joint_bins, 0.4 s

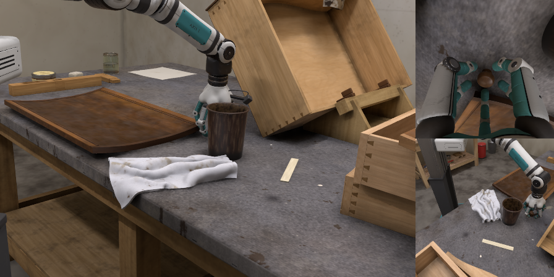R joints 44 84 35 8 57 -155, 617 -501 29, 13 3 -99, -28 96 -1, 56, tips 0 -36 147, 35 -11 146, 22 30 146, -20 29 146, -35 -11 147. Torso joints 839. Camera -744 -503 449, 95 1 -32, 3 -100 4

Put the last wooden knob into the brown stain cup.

128 131 126 128 127 128 39 128 139 128 118 131 128 121 119 128 134 119 128 138 131 128 128
